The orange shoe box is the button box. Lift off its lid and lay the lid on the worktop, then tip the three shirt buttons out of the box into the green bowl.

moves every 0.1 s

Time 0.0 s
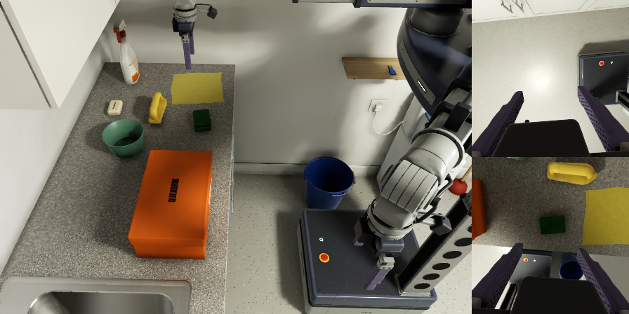C548 R459663510500600500504500600080e484600510 L556663329500600500504500600080e574600347

R500499501500500500460 L500499501500500500460
R500499498499500501460 L495499500501500501460
R499499494499499503460 L486499500502500502460
R498499486498498507500 L471499500503499504500
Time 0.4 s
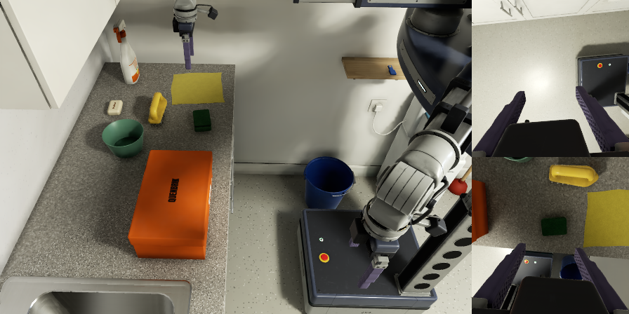C548 R459663509497600499503501600068e485600509 L552663329498600502504498600070e572600347

R496498478496497510460 L454498501505499506460
R496496473495496513460 L441497502507498508460
R495494472494496514460 L436496504509498508460
R496492471494496514460 L435495506509498508460
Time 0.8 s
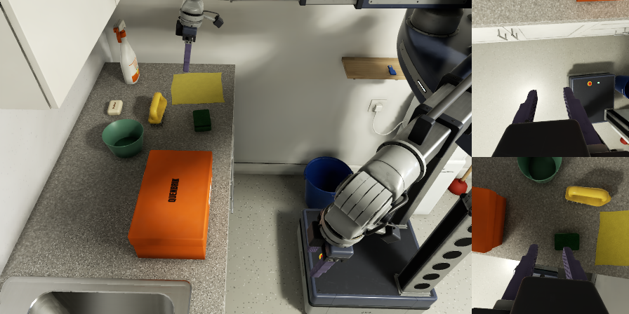C548 R456662498480598492497508600032e493600504 L529662331489599512502488599034e557600341

R497491471494496514464 L436494508509499508462
R498489472494497514500 L435492510510499508500
R498487473494497514500 L437491511510499507500
R499485473494497514500 L436490514510498507500
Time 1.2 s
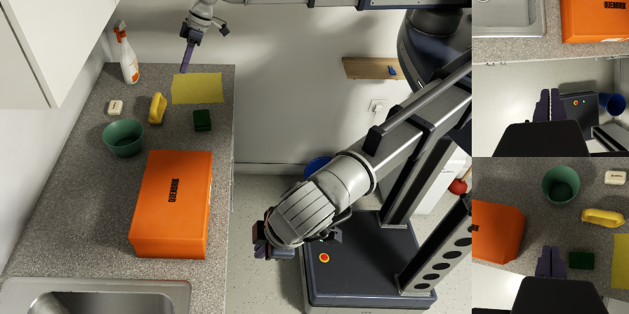C548 R455657486462591484490514599000e503600498 L502660336479595525502475597000e537600336

R500484474494498514500 L437490515510498506500
R501483475494498513500 L438488517511499506500
R502481476493498513500 L438487518511499506500
R503480478494499513500 L440487520511499505500
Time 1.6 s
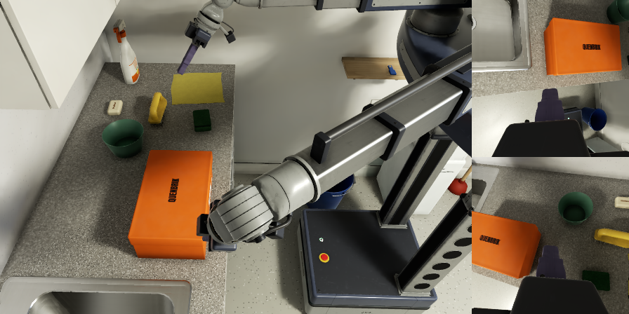C548 R455651476446580475485519597000e512600493 L476656343472588539502460592000e517600333

R504479478494499514500 L439486521511499505500
R505479480494499512500 L444485521511499504500
R505480484494500511500 L450486520510499504500
R504484489496500509500 L462488516508500503500
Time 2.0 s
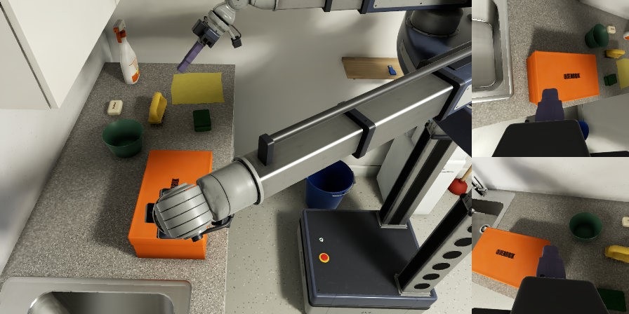C548 R456643468433568470481523595000e522600490 L454651352468580551504448585000e498600333

R503488492497500506500 L475491512505500502500
R502493496 L488495506
R502496499499500501500 L497497503
R501498501
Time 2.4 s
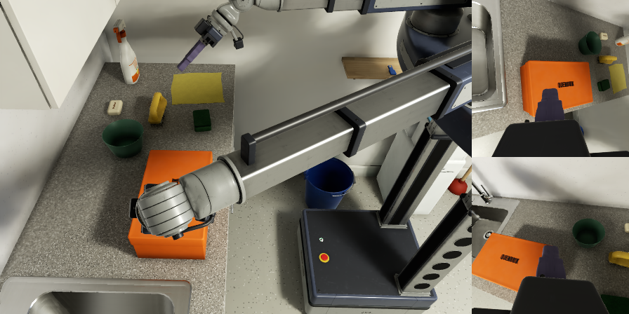C548 R457641466431565469480524595000e525600489 L450649354467578553504445583000e492600333

hold
L501498500500500500500
hold
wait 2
R502498502
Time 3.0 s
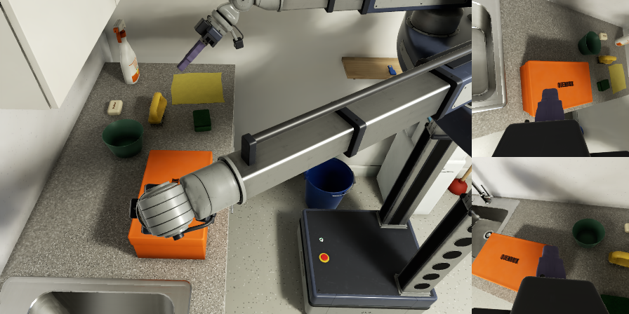C548 R456641466431565469480524595000e525600489 L450649354467578554504445583000e492600333

hold
hold
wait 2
R501501500 L500500501
R501505501e500506499 L501504501e500506500
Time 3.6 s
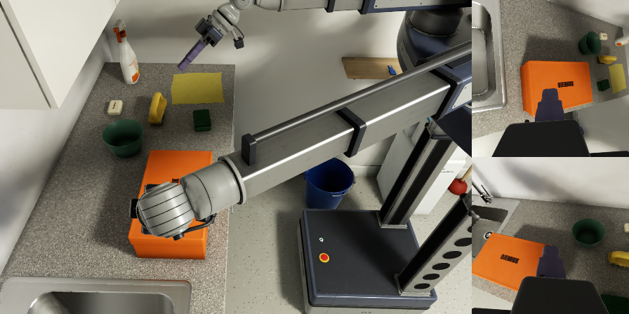C548 R457641466431565469480524595000e525600489 L450650354467578553504445583000e492600333

R500510501e500512500 L501510501e500512500
R500515501e500517500 L501515501e501517500
R501519501e500520499 L500519501e500520500
R501523501e500522499 L500523501e499522501
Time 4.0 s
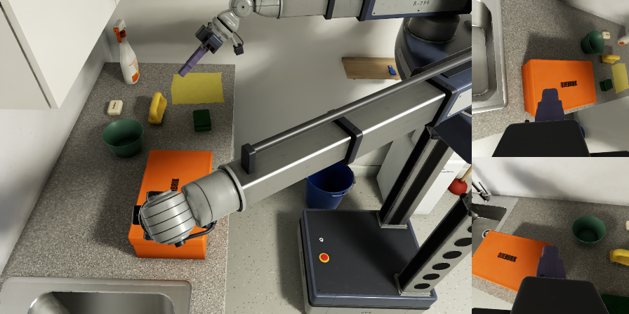C548 R457647466431565469480524595000e525606489 L450655354467578553504445583000e492606333

R501527501e498523499 L501527501e499523502
R501528501e498524498 L501527501e499524502
R501527501e499523499 L501526501e499523501
R501526501e499523499 L501526501e499523501
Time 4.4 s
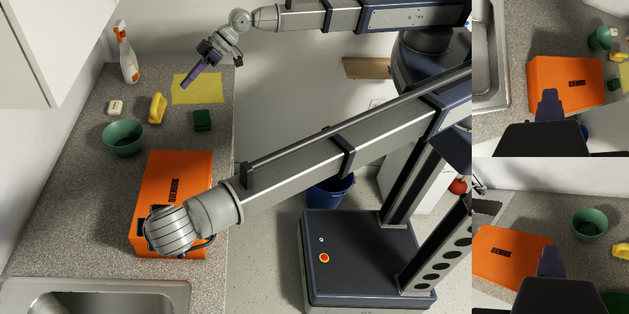C548 R457658466432566469480524595000e524616489 L450666354468579552504446584000e492616334

R501525501e500523499 L501525501e500523500
R501526501e499523499 L501526501e499523501
R501526500e499523499 L501526500e499523500
R501525500e499523499 L500526501e499523500
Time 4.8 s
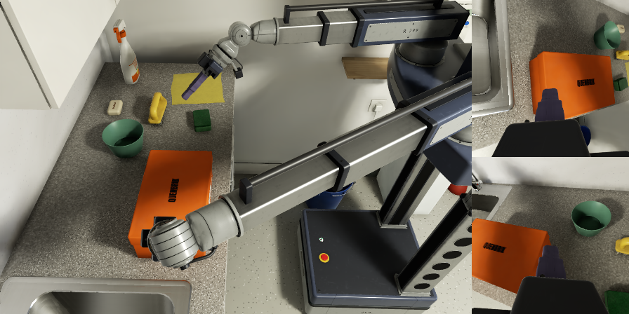C548 R457668466432567469480524595000e524626489 L450676354468579552504446584000e492626334

R501525501e500523500 L500525501e499523500
R500526501e500524500 L501526501e500524500
R500526501e499523500 L501526500e500523500
R501525501e500524500 L501526500e500524500
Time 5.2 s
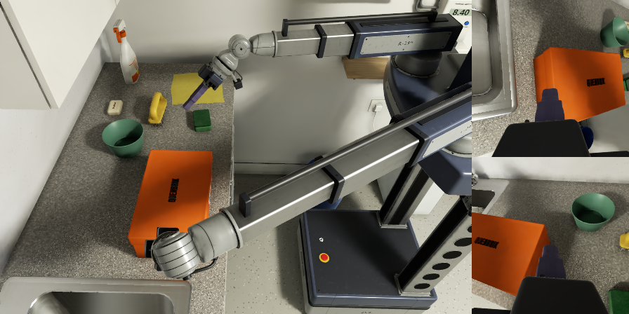C548 R457678466432567469480524595000e524636489 L450686354468579552504446584000e492636334

R501525501e501524500 L501525501e500524500
R501525501e500523500 L501525501e500523500
R501526501e499523499 L501526501e500523500
R501525501e500523500 L500525501e500523500
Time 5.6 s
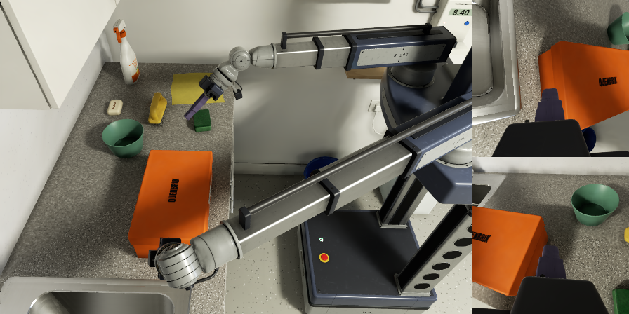C548 R457688466432567469480524595000e524646489 L450696354468579552504446584000e492646334

R500525501e500524500 L500525501e500524500
R500526501e499524499 L501526501e500524500
R501525501e500523499 L501525500e500523500
R501525500e501523499 L501525500e500523500
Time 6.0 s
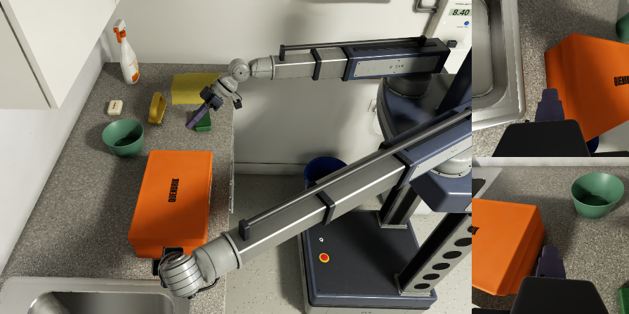C548 R457698466432566469480524595000e524656489 L450706354468579552504446584000e492656334

R501524500e500523499 L501525500e500523500
R501523501e501524500 L501524501e500524500
R501520501e503523501 L500520501e501523498
R501515501e502519501 L500515501e501519498
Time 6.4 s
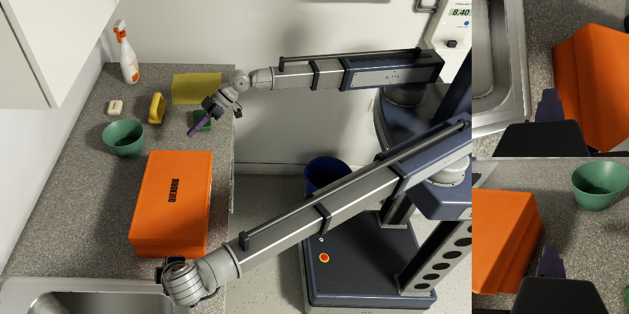C548 R457708466431566469480524595000e525666489 L450716354468578553504445584000e492666333

R500509501500500501500e501512500 L501509500e501512498
R500503501e500505500 Le501505499
Re500501500 L501499501
hold
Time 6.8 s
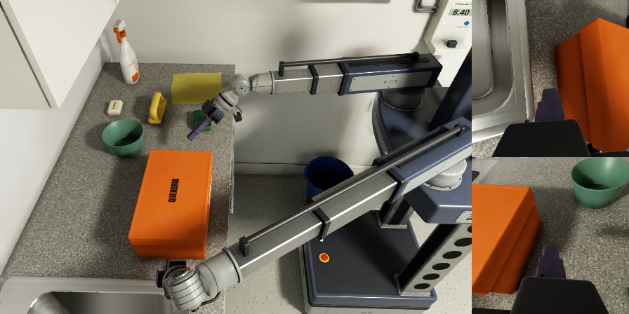C548 R457710466431565469480524595000e525669489 L450718354467578554504445583000e492669333

hold
hold
R501499496 L501499504
R500499484 L501499515
R499499472 L500499526500500499500
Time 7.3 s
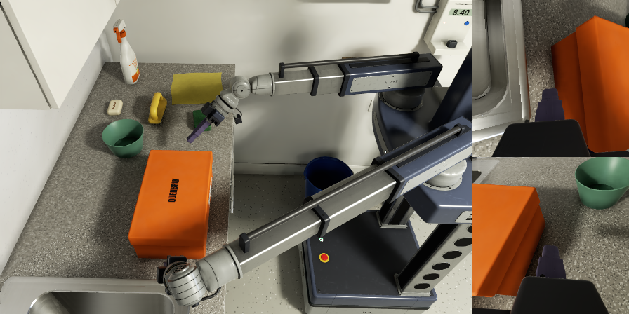C548 R456710462431565469480524595000e525669487 L450719358467578553504445583000e492669335

R498500465 L500499533
R498500466500500499500 L500499532500501499500
R499500473 L501499526
R499499482 L501498518
